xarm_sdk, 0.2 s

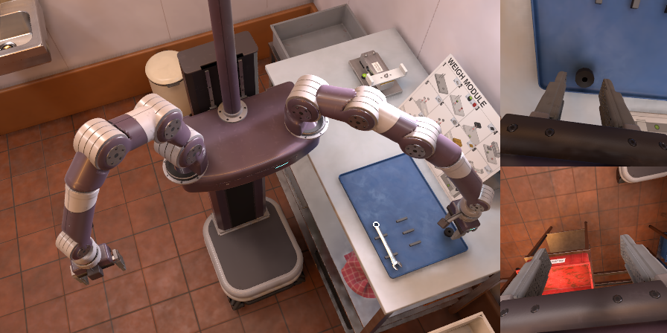R 239 -498 243, 0 0 -100, 0 100 0, 94. L 450 540 59, 0 -1 -100, -99 11 0, 45. Base. Camera 777 -224 1496, -48 15 -87, 37 93 -4
right.set_servo_cartesian([238.9, -498.4, 243.4, 180.0, -0.1, -180.0])
right.set_gripper_position(850)
left.set_servo_cartesian([449.9, 540.3, 58.6, 179.8, -0.7, -96.4])
left.set_gripper_position(410)
base.move(0.0, 0.0, 0.0)

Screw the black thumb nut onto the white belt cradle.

right.set_servo_cartesian([238.9, -498.5, 243.3, 180.0, -0.1, -180.0])
left.set_servo_cartesian([447.6, 543.9, 41.5, 179.7, -0.7, -94.7])
base.move(0.2, 0.0, 0.0)
